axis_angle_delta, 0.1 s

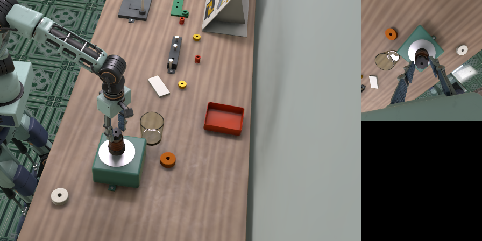R 470 -212 1102, 0 1 -100, -59 -80 -1, 47. Base. Camera 617 -1239 2388, 4 65 -76, 100 2 7

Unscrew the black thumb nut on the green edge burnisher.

position: 0.0 0.0 0.1; rotation: 0.00 0.00 -1.00 25.0; gripper: 4.8
base: 0.0 0.0 0.0
